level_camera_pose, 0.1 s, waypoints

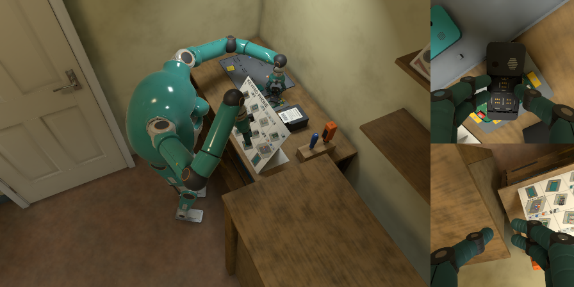R 99 1039 757, 26 97 -1, -12 4 99, 22, tips 0 -20 145, 12 19 146, -12 19 147. L 308 1390 1349, 0 100 0, 97 0 -23, 30, tips 0 24 146, 12 -23 147, -12 -22 147. Base. Camera 2275, -2 82 58, 100 3 0
R525760439526597499488504599022t500500500i500500500m500500500 L577847587500600500597500477030t500500500i500500500m500500500 B500500500

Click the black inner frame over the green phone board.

R525760439526596498488505599022i500499500 L576848580500600500564500423015t500493498i500504499m500503499
